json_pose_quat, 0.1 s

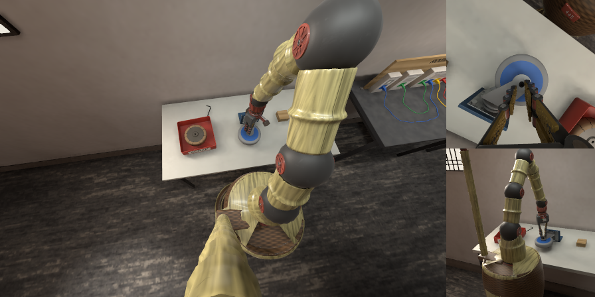R 462 15 927, -1 0 -100, -67 75 0, 19. Camera 31 190 1727, 36 -1 -93, -3 -100 0
{"arm": {"position": [0.462, 0.015, 0.927], "rotation": [0.006, 0.357, -0.934, 0.000], "gripper": 0.019}}

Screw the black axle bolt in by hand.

{"arm": {"position": [0.465, 0.024, 0.926], "rotation": [0.001, 0.356, -0.934, 0.001], "gripper": 0.018}}
